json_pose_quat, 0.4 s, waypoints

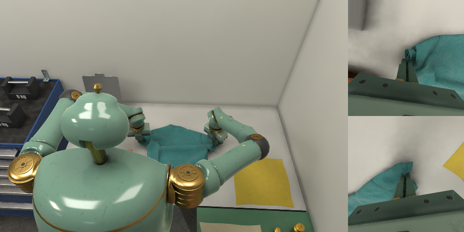R 521 -364 34, 8 -6 -100, -63 -78 0, 4. L 499 16 34, 10 1 -100, 18 -98 1, 3. Base. Camera -321 -246 1131, 67 7 -74, 10 -100 -1
{"right": {"position": [0.521, -0.364, 0.034], "rotation": [0.014, 0.942, -0.332, 0.045], "gripper": 0.004}, "left": {"position": [0.499, 0.016, 0.034], "rotation": [0.002, -0.995, -0.091, -0.049], "gripper": 0.003}, "base": [0.000, 0.000, 0.000]}

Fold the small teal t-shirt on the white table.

{"right": {"position": [0.521, -0.367, 0.022], "rotation": [0.013, 0.942, -0.332, 0.046], "gripper": 0.022}, "left": {"position": [0.500, 0.016, 0.034]}}
